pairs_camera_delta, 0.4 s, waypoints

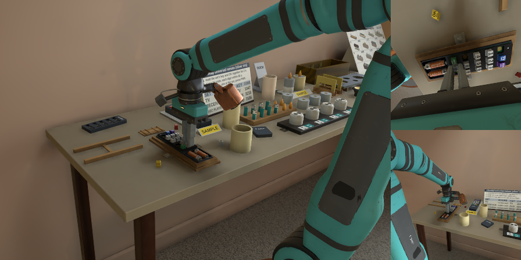R -20 31 1012, -3 92 39, -61 -33 72, 10. Camera 470, 3 -92 -39

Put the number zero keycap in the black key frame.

position x=-1 y=+2 z=+1 grip=+5
